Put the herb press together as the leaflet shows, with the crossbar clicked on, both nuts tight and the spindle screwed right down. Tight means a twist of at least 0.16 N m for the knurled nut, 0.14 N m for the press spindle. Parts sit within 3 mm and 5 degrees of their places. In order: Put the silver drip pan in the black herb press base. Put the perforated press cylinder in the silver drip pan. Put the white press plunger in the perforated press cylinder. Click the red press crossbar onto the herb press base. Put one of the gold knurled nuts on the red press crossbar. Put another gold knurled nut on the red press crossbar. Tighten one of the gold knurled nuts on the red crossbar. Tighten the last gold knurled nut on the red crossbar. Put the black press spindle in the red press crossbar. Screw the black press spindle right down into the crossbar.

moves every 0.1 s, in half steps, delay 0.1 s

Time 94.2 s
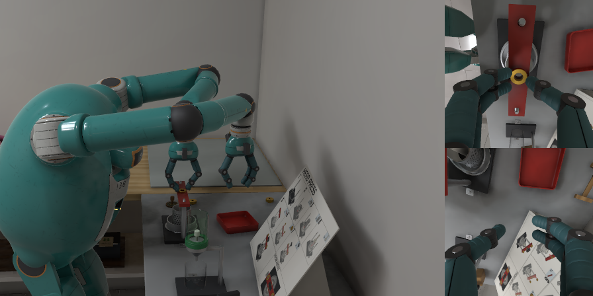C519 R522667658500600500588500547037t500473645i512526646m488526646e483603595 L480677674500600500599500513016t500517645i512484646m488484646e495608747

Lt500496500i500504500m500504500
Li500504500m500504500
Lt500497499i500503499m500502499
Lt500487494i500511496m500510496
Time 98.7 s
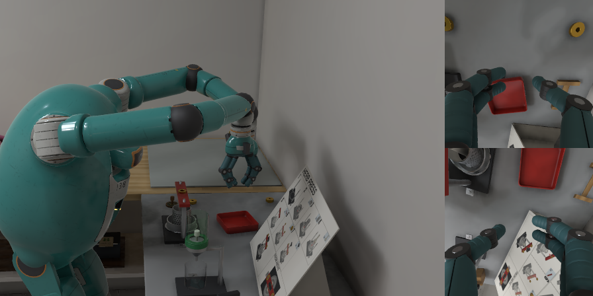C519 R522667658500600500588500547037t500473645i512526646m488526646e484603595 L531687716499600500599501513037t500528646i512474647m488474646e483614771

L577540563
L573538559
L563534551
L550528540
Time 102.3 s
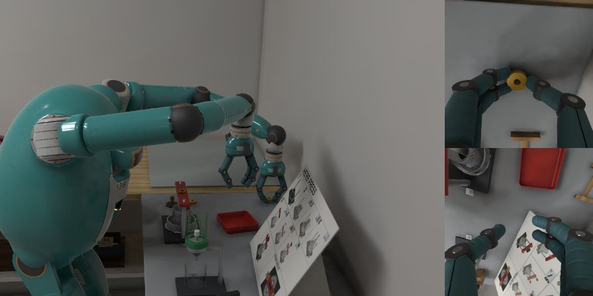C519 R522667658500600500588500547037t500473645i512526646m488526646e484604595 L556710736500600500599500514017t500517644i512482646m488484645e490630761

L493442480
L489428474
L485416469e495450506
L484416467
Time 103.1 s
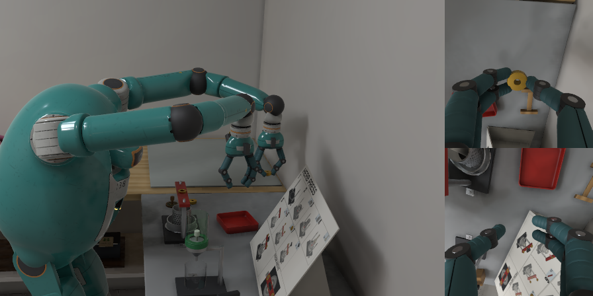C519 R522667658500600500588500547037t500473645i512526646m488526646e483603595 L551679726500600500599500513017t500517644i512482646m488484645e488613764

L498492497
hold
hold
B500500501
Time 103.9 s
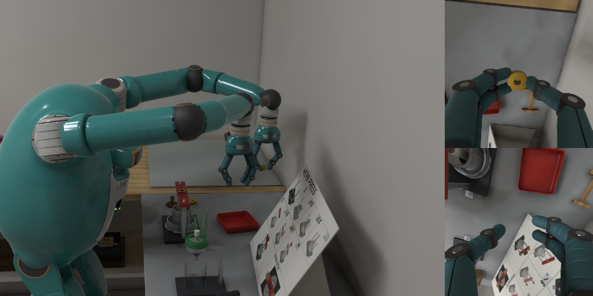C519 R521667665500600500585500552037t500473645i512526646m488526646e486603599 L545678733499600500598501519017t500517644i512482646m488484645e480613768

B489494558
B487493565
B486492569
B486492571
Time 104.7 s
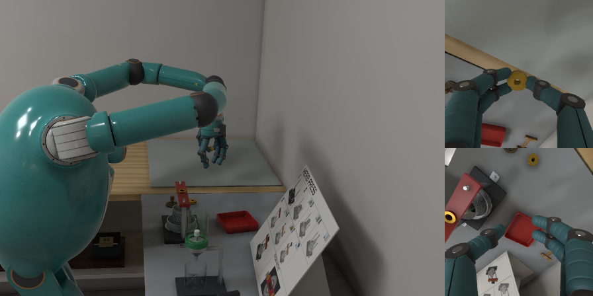C519 R501667703500600500560500580037t500473645i512526646m488526646e493603627 L499677775500600500584500554017t500517644i512482646m488484645e429613784

B494497534
B497498520
hold
hold
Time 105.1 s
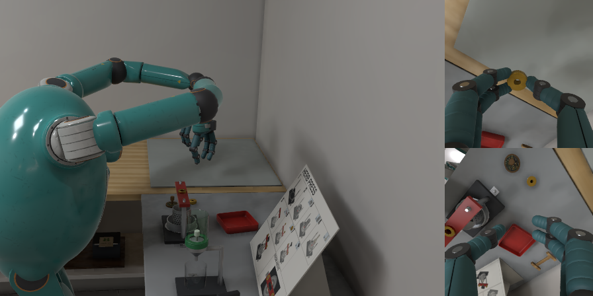C519 R495667710500600500553500585037t500473645i512526646m488526646e493603636 L486677783500600500579500561017t500517644i512482646m488484646e412613785

hold
hold
hold
hold
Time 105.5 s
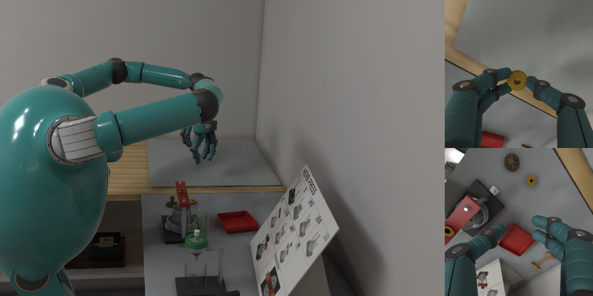C519 R495667710500600500553500585037t500473645i512526646m488526646e494603636 L486677782500600500579500561017t500517644i512482646m488484646e412613784

hold
R496516508500484500500
R493534517500468500500
R490548524500462500500
R487554526500462500500
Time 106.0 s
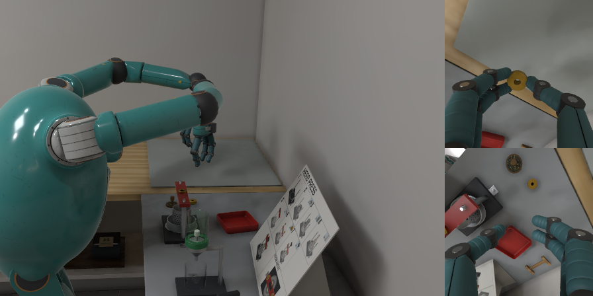C519 R494671712500600500542500591037t500473645i512526646m488526646e493606638 L486677782499600500579500561017t500517644i512482646m488484646e412613784

R486560529500464500500
R488564531500464500500
R486564529500462500500
R486560529502462499500e482532530
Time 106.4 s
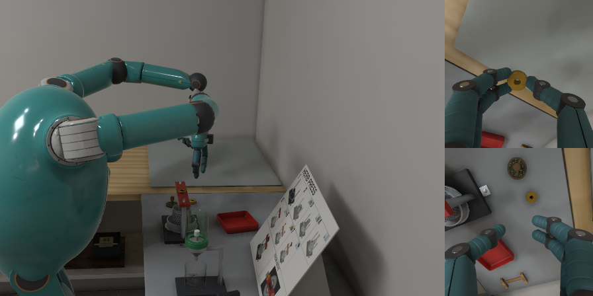C519 R491686719500600499511501599037t500473645i512526646m488526646e490618647 L486677782499600500579500561017t500517644i512482646m488484646e412613784

R487552526502464499500
R489544522500464500500
R493536517500464500500
R495526513502466499500
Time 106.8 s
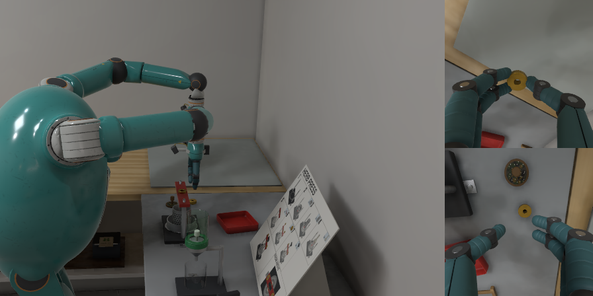C519 R488697725500600499483500598037t500473645i512526646m488526646e486624653 L486677782499600500579500561017t500517644i512482646m488484646e412613784

R497514507500478500500
hold
hold
R498522501
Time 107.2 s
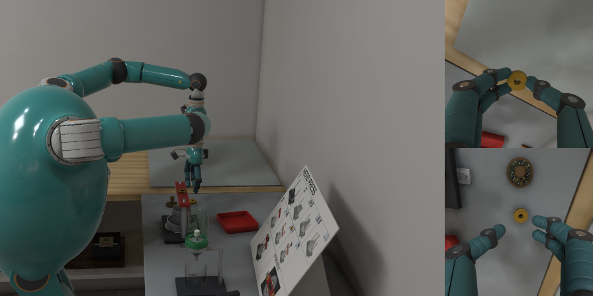C519 R488699726500600499470501595037t500473645i512526646m488526646e485625654 L486677782499600500579500561017t500517644i512482646m488484646e412613784

R497544502
R497546502
R500538500502500499500
R500532500
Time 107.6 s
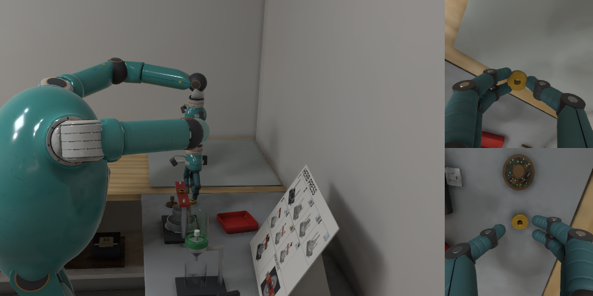C519 R488706726500600499470501595037t500473645i512526646m488526646e484630655 L486678782499600500579500561017t500517644i512482646m488484646e412613784

R500528500
R500514500
R500504500
hold
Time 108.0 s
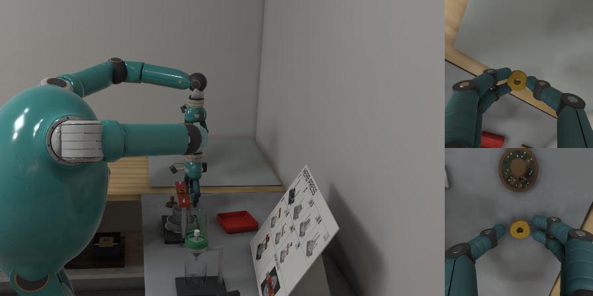C519 R488712726500600500470500595037t500473645i512526646m488526646e483633655 L486677782499600500579500561017t500517644i512482646m488484646e412613784

hold
Rt500503500i500497500m500496500
Rt500511500i500489500m500488500
hold
Rt500501500i500499500m500499500
Rt500507498i500496499m500495498
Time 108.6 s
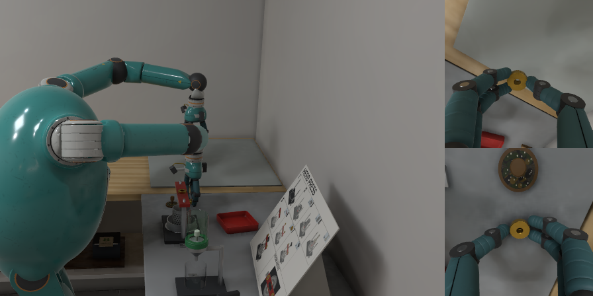C519 R488712726500600500470500595021t500480645i512518646m488519647e483633655 L486677782499600500579500561017t500517644i512482646m488484646e412613784

Rt500515493i500491496m500489495
R500498500t500521491i500484495m500483494 L499498496
R502486499500496500500m500484494 L488494472
R508474497500492500500t500511496i500490497m500488496e508478497 L478490445
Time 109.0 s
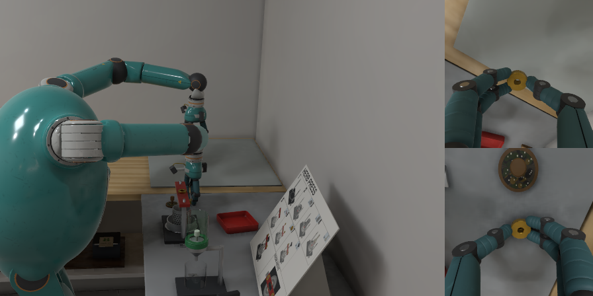C519 R488712726500600500470500595017t500483644i512517645m488518646e483633655 L486677782499600500579500561017t500517644i512482646m488484646e412613784

R522474489500484500500i500491497m500490497 L470488423t500483493i500519492
R533480481500478500500 L464488411
R540484477500478500500 L463486406
R542486476500480500500 L463486406
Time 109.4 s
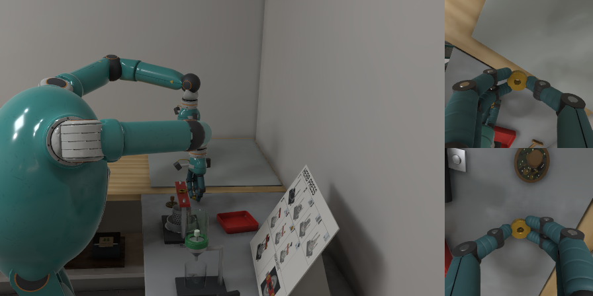C519 R492707724500600500459500591017t500483644i512516646m488517646e485629652 L479675766500600501579500561017t500517645i512482646m488484645e408610786

R542486476500482500500 L463488406
R540484474500482500500 L465490405498502501500
R541482468500480500500 L470490409497512500500
R544480459500478500500 L476492414497520500500e526490484
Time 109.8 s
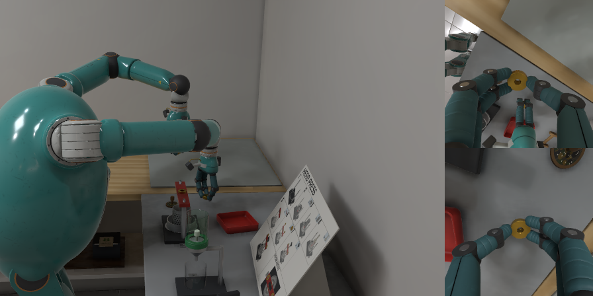C519 R501704719500600500446500584017t500483644i512516646m488517646e489628647 L471673746500600501579500561017t500518645i512482646m488484645e409608785

R550470445500472500500 L487496426498520501500
R551460430500466500500e533468435 L499496440500518500500
R541456420500464500500e535464421 L506496449500518500500
R525450414500464500500e533462411 L508496453498516501500
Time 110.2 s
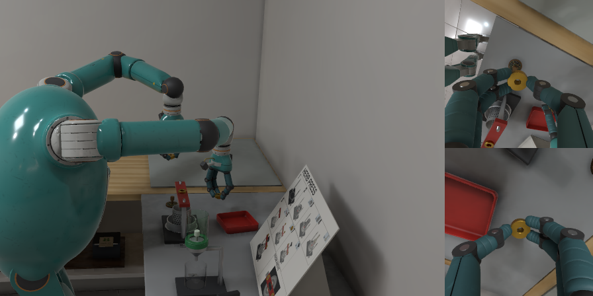C519 R511697706500600500429500571017t500483644i512516646m488517646e495623635 L468671729500600500587500549017t500518645i512482646m488484645e415607782

R503448410498462501500e525462407 L509496454498514501500
R484446411499462498500t500513495i500490496m500489496e516460405 L512494455500514500500
R467448415499462498500t500515494i500488495m500487495e509460408 L512494455500514500500
R452456419498462501500t500517493i500487495m500486495e502466416 L512498455500514500500
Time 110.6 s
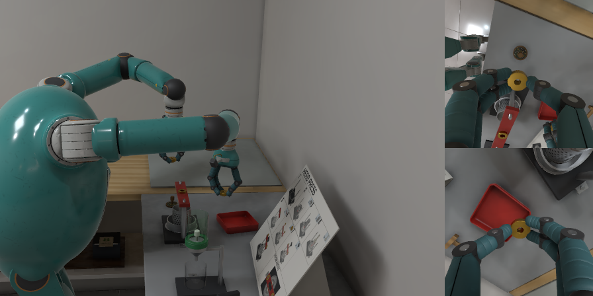C519 R512684684501600501410501544017t500483644i512516646m488517646e501612609 L470670718500600500593500537017t500518645i512482646m488484645e425607775

R440458425498464501500t500518492i500486494m500485494e496468422 L513496456499516498500
R433460430498464501500m500485495e492470427 L516494457499516498500
R428464433498462501500e490474434 L515496455500514500500
R427466439498462501500e487474440 L515494455500514500500
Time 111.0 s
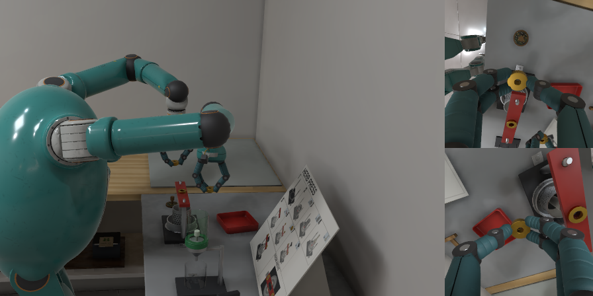C519 R500677670500600500402500521016t500483644i512516645m488517646e500607596 L472670709500600500596500527017t500518645i512482646m488484645e430607770

R433474447498464501500 L513494456500516500500
R444484459498468501500 L514498458500514500500
R464502474498476501500 L516498457500510500500
R484518487498486501500t500515494i500489496m500487495 L516500460500506500500
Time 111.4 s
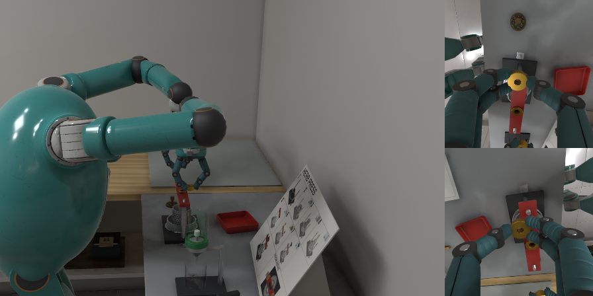C519 R485671658501600500400501493016t500483644i512516645m488517646e497603585 L476669699500600500599500516017t500518645i512482646m488484645e437607763

R495516496t500513495i500490496m500489496 L510512473
Rt500511496i500491497m500490497 L505524487499502498500
R500500503501500502500 L501518494
hold
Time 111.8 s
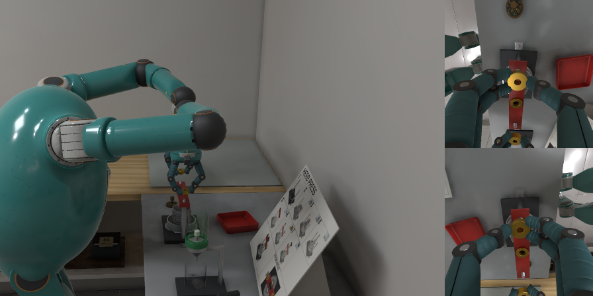C519 R483673656500600500401500487017t500482645i512516645m488517646e498604584 L478672693500600500599500512017t500518645i512482646m488484645e442609758

hold
hold
R498506497t500514494i500490496m500488495 L500508500t500479491i500521491m500514495
R497510495t500515494i500489496 L499516498m500515494
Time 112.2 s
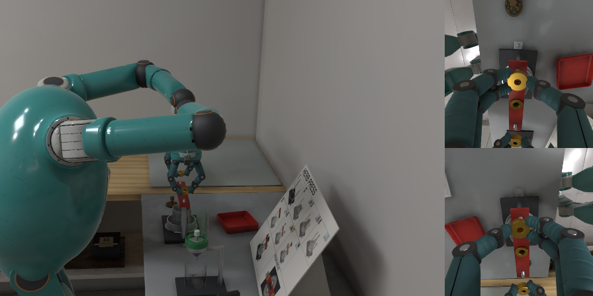C519 R483674656499600500401499487017t500482645i512516645m488517646e498605584 L478672692500600500599500512017t500518645i512482646m488484645e442609758

R499510496 L498518497t500478490
R502508499 L499512498
R500508500 L500508500
R498508501 L500508500
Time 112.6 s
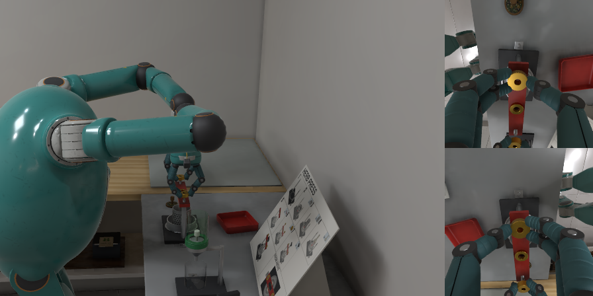C519 R483675656499600500401499487017t500482645i512516645m488516646e498605583 L478675692500600500599500513017t500517645i512482646m488484645e442611757

R500510500 L500510500
R500512500 L500512500
R500508500 L500510500
Rt500516493i500488495m500488495
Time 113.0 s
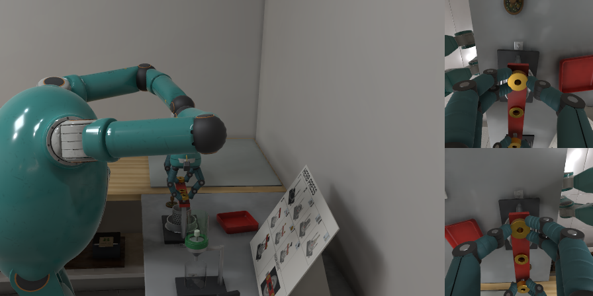C519 R483677656500600500401500487017t500482645i512516645m488516646e498607584 L478677692500600500599500513017t500518645i512483646m488485645e442612757

Rt500519492i500486495m500486495
Rt500521490i500485494m500484494
R500504500500506500500t500522490i500484494m500483494
R500504500500542500500
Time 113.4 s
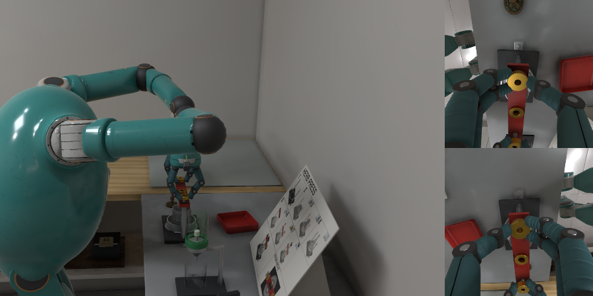C519 R483677656499600500401500487016t500483644i512516645m488516645e498607583 L478677692500600500599500513017t500518645i512483645m488485645e442612757

R500504500500582500500e500494503
R500504500500600500500
R500504500500604500500
R499502498500604500500
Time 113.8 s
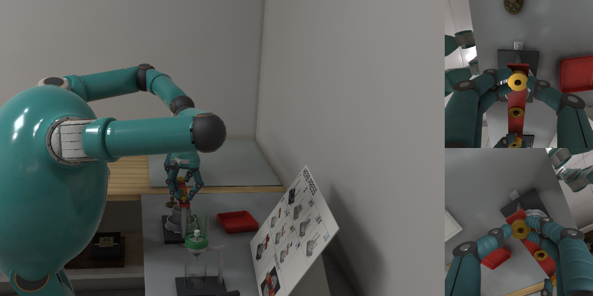C519 R483678656500600500416500555016t500483644i512516645m488517646e498606584 L478677692500600500599500513017t500518645i512483645m488485645e442612757

R498498497501602502500e497490500
R498498497501602502500
R498498497500604500500 L498504501501506502500
R499500498498602501500 L500504500501546502500
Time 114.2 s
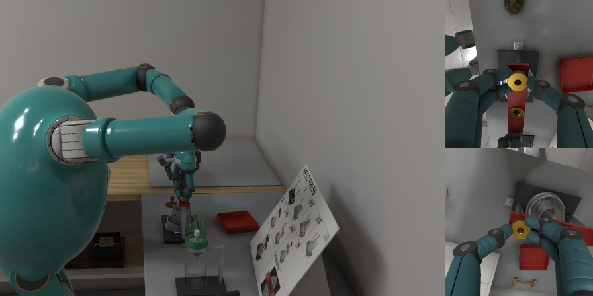C519 R482678656500600501470499595016t500483644i512516645m488517646e498605584 L478677692500600500599500512017t500518645i512483645m488485645e442612757

R499500498498602501500e499492506 L499504498500588500500
R499498498500604500500 L499504498500606500500
R499498498500602500500 L500504500500610500500
R499500498501602502500e498490501 L499504498500610500500
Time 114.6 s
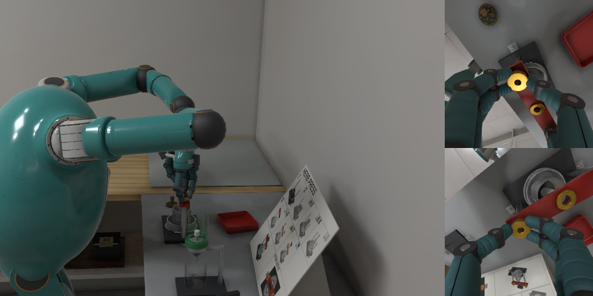C519 R482678656500600500554500584016t500484644i512516646m488517646e498604584 L478677692500600500581500441017t500517645i512483645m488485645e443613757

R499498498501604502500t500520490i500483492m500481492 L499504498500610500500
R499498498500604500500 L499504498498610501500e500502500
R500500500498602501500 L499502498498610501500
R500498500501602502500 L499502498500610500500
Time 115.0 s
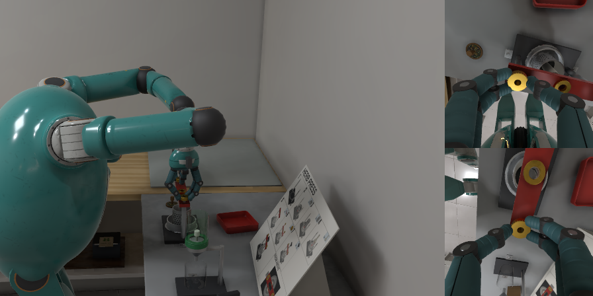C519 R482678656500600500598500522016t500483644i512516645m488517646e497602585 L477677692500600500512500401017t500517645i512483645m488485645e442614758

R500498500501602502500 L499502498500610500500
R500498500500604500500e498490504 L497502500500610500500
R500498500500604500500 L497502500500610500500
R502498499501602502500 L497502500500610500500
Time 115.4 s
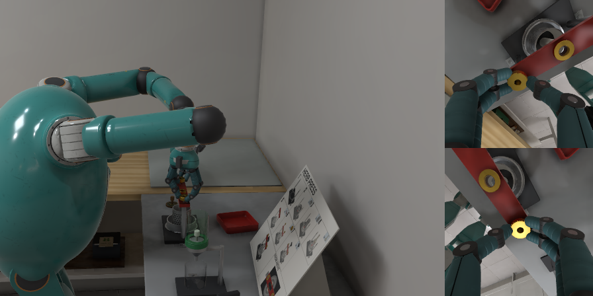C519 R482678656501600500584500446016t500483644i512516645m488516646e497601586 L477677692500600500434500425017t500517645i512483646m488485645e442615758

R500498497501594502500e499492498 L499502498498610501500
R499498498500560500500 L500500500500610503500
R499498498500522500500 L498500501500608500500
L497500500500608500500
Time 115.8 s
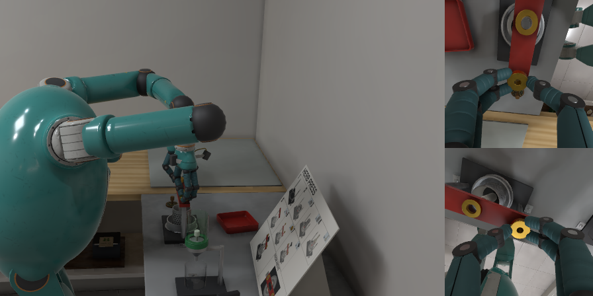C519 R482678656500600500552500414016t500483644i512515645m488516646e497600586 L477677692500600500400500498017t500517645i512483646m488485645e442617758

L498500501500610500500
Ri500484494m500483493 L500500500500610500500
L500500500501602502500
L499500498501562502500
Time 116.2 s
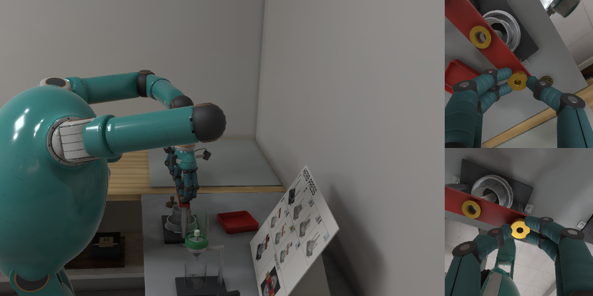C519 R482678656500600500551500414016t500483644i512515645m488516646e497600586 L477677693500600500430500571017t500518645i512483646m488485645e442618758

L497500500500522500500
hold
hold
R499498498500496500500t500517493i500488495m500487495 Lt500483493i500516494m500511497
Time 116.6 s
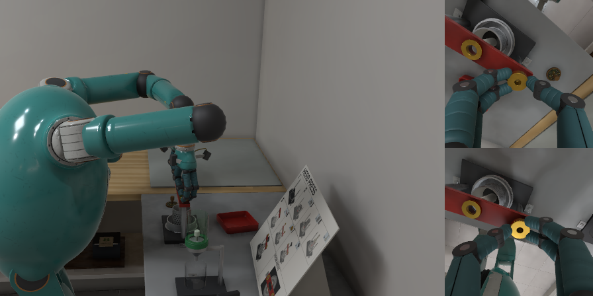C519 R482678656500600500551500414016t500483644i512515645m488516646e497600586 L477677693500600500437500578017t500517645i512483646m488485645e442618759

R499498498500494500500t500506498i500496499m500496499 Lt500494498i500506498m500504499
R499498498500494500500t500499500i500501500m500501500 Lt500501500i500499500m500499500
R499498498500492500500t500498500i500502500m500502500 Lt500502500i500498500m500498500
R499500498500482500500t500497500i500503500m500503500 Lt500503500i500497500m500497500
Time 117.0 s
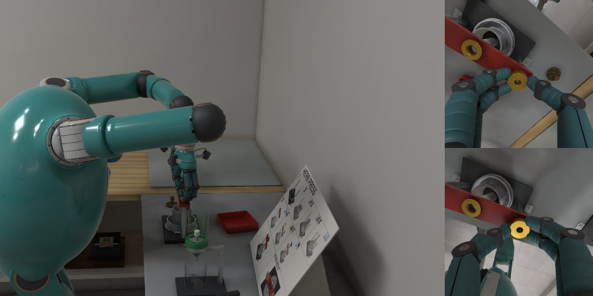C519 R482678656500600500554500416019t500481645i512517645m488517646e497600586 L477677693500600500437500578020t500519645i512481646m488483646e442618759

R499500498500468500500t500497500i500503500m500504500 Lt500503500i500497500m500497500
R500500500500438500500i500503500 Lt500503500
R500500500500410500500 Li500499500m500498499
R499500498500398500500t500499500i500502500m500502500e499502498 L503500500500498500500
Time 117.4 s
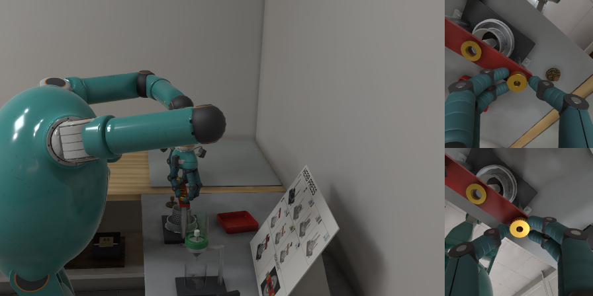C519 R482678656500600500581500441026t500477645i512520646m488521646e497601586 L477677693500600500437500577027t500523645i512478646m488480646e442618759

R499498498500396500500t500498500i500502501m500502500 L503500500500494500500
R500498500499396498500m500502500 L500500500500494500500t500501500i500499500m500498501
R502502499499394498500i500502500 L500502500500492500500
R500502497500394500500i500501500e499502496 L500500500500484500500t500502500m500498501
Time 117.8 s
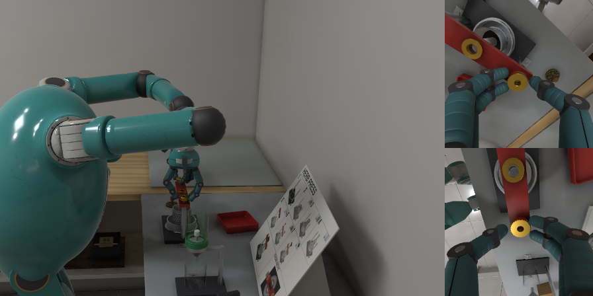C519 R482678656500600500596500526030t500476645i512523646m488523646e498603585 L477677693500600500433500574029t500524645i512477646m488478646e442618758

R500500497500396500500i500501500m500501500 L500498500500470500500i500499500
R502498499500396500500 L499498498500440500500e500490500
R502500499499394498500 L499500498500412500500
R502500499499394498500 L500500500500400500500
